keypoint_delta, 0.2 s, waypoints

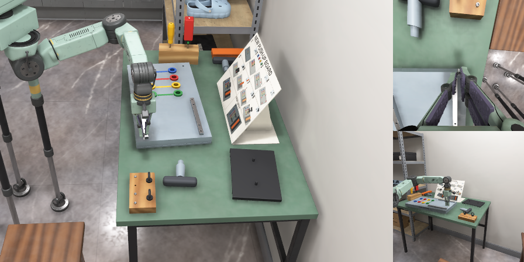R -125 1092 1296, 1 100 -1, -98 0 -18, 8. Base. Camera 1197, 4 64 77, 100 -6 0

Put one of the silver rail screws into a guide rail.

R503506539494500501502500503 B500500500
